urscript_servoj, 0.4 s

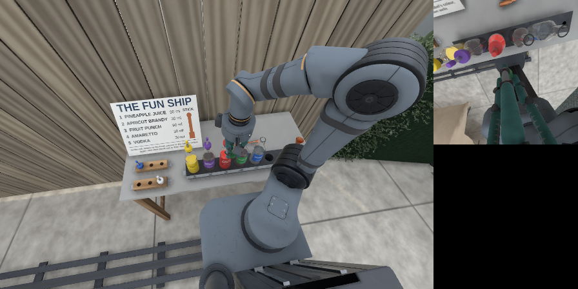R joints 39 -83 -8 136 -15 59 -2, 325 48 272, 0 2 -100, 50 -87 -2, 30. Torso joints 818. Camera 9 159 839, 54 -8 -84, -15 -99 0
servoj([0.6756, -1.4509, -0.1364, 2.3784, -0.2599, 1.0382, -0.0328])
rq_move(196)
set_torso([0.818])

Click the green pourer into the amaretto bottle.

servoj([0.8154, -1.2368, -0.0479, 2.2040, -0.3098, 1.1523, -0.4114])
rq_move(219)
